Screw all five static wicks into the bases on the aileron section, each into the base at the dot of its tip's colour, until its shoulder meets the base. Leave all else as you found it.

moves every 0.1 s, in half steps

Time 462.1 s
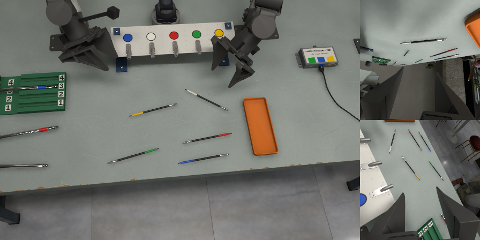C566 R462694379543576451482454413075 L539707379438557447559490420075

L500500500500500500494
L499506497501510492500
L496514494502524482492
L493520491504538470500
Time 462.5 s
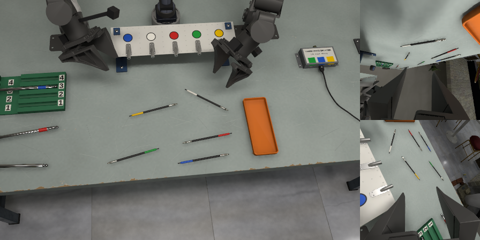C566 R462694379543576451482454413075 L538708378437562453550486415061

L489524490506546464491
L489528490507552462500
L489530490508556465492
L491530488509558469500
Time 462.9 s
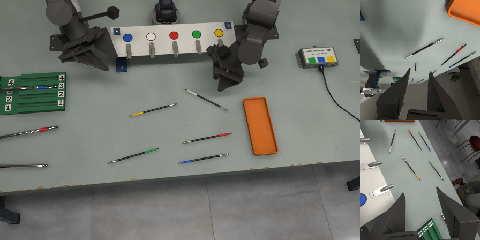C566 R462694379543576451482454413075 L536713376441577476516482403044

L491530488511562474492
L491528490512564479500
L489528490512564483494
L490526492513562488500
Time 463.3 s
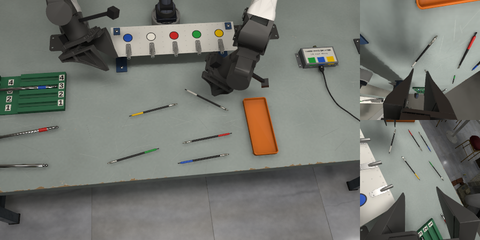C566 R462694379543576451482454413075 L534718374448585505474489404030

L492524493512556489500
L495516496511540493500
L497508497505522498500
hold
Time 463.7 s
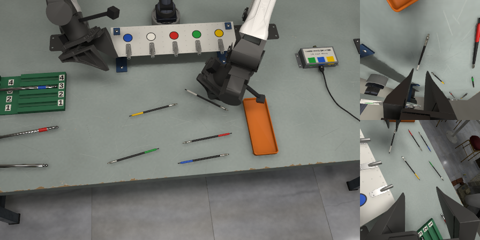C566 R462694379543576451482454413075 L533721373454586521452496412030

hold
hold
L484522509501500498496
L469544515501502498494
L466550518
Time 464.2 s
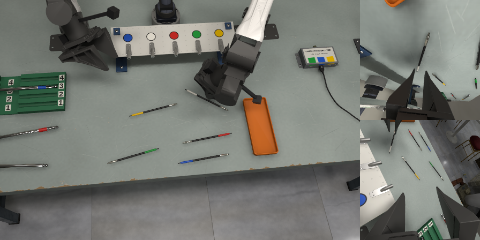C566 R462694379543576451482454413075 L530725374455587521451496413024

L475542512498502499500
L484534509
L492528506
L497522503
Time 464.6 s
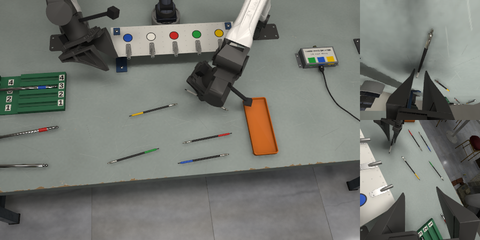C566 R462694379543576451482454413075 L526731376455587521450495413024

L502518501500500500497
L502514501500500500497
hold
L503508499501500498500
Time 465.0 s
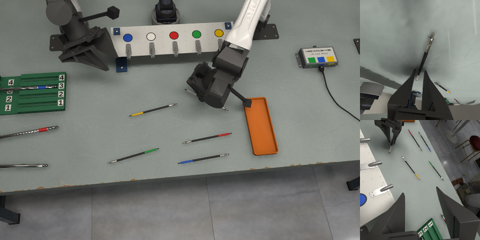C566 R462694379543576451482454413075 L526733376455587521451495413021

hold
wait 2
L503506499499500497479
hold
hold
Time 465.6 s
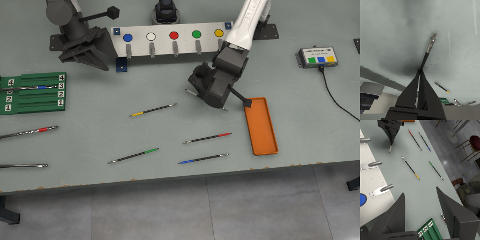C566 R462694379543576451482454413075 L526733376455587521451495413004

hold
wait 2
L474492483500490500500
L447478462500478500500
L427466443499476502500
